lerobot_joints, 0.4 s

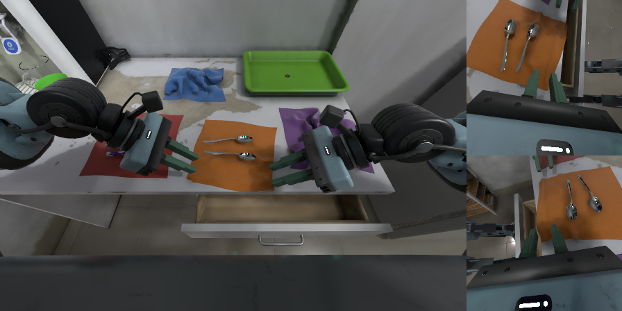R joints 117 63 -87 134 -75 43 -28, 393 -95 174, -1 77 -64, 100 0 -1, 28. L joints 121 57 -87 128 -77 52 -27, 422 95 174, -1 -67 -74, -100 3 -1, 22. Torso joints 238. Base. Head 0 57. Camera 234 0 495, 54 0 -84, 0 -100 0
{"right_j1.pos": 117.1, "right_j2.pos": 63.1, "right_j3.pos": -87.0, "right_j4.pos": 134.5, "right_j5.pos": -75.4, "right_j6.pos": 42.7, "right_j7.pos": -28.2, "right_grip.pos": 25, "left_j1.pos": 120.9, "left_j2.pos": 57.1, "left_j3.pos": -86.6, "left_j4.pos": 128.5, "left_j5.pos": -76.7, "left_j6.pos": 51.6, "left_j7.pos": -26.7, "left_grip.pos": 20, "t1.pos": 238.2, "forward.pos": 0.0, "left.pos": 0.0, "turn_left.pos": 0.0, "pan.pos": -0.1, "tilt.pos": 57.4}

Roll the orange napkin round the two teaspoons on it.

{"right_j1.pos": 117.6, "right_j2.pos": 62.0, "right_j3.pos": -85.4, "right_j4.pos": 125.5, "right_j5.pos": -66.6, "right_j6.pos": 46.9, "right_j7.pos": -38.5, "right_grip.pos": 25, "left_j1.pos": 127.6, "left_j2.pos": 44.4, "left_j3.pos": -88.3, "left_j4.pos": 121.1, "left_j5.pos": -77.8, "left_j6.pos": 62.5, "left_j7.pos": -22.6, "left_grip.pos": 20, "t1.pos": 239.4, "forward.pos": -0.2, "left.pos": 0.2, "turn_left.pos": 0.0, "pan.pos": -0.2, "tilt.pos": 57.2}
